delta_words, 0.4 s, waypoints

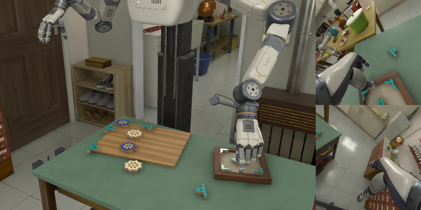R -468 303 1499, 0 100 0, -54 0 -84, 96, tips 15 -12 123, 21 106 124, 4 106 125, -13 107 122, -28 104 102. L 260 552 857, -1 100 0, 9 0 100, 32, tips 15 -14 124, 15 -79 125, 6 -44 74, -10 -40 66, -21 -39 59. Base. Camera 631, 0 39 92, 100 -1 0

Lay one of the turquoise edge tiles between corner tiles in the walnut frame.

R right 0 L left 118 down 25 near 45 ccw 5 tipright 1 close 1t500500500i500500500m500500500r500500500l500500500
